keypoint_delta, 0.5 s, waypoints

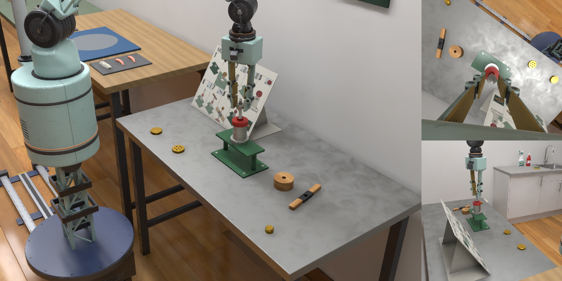R 101 782 1626, 0 100 0, -86 0 52, 39. Camera 1030, 0 50 87, 100 1 0

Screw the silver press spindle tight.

R499499500486500526519501474
